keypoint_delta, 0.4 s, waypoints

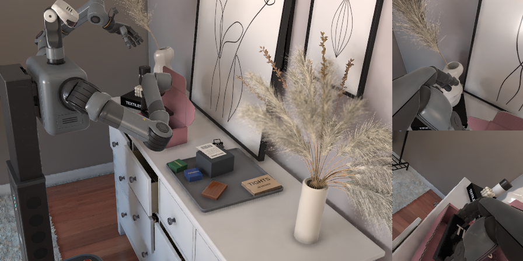R -194 834 1826, -1 100 3, -50 -3 87, 84, tips 17 -3 124, 28 97 125, 6 98 125, -17 99 121. L -277 556 2004, 59 77 -22, -29 -4 -95, 96, tips 17 13 122, 29 -106 123, 6 -107 125, -18 -107 121. Base. Camera 1922, 1 45 89, 100 -3 0

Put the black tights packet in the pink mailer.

R495503516493500514508500488t500515502i500493502m500497500r500497500 L500501500499499499500499499 B500500500
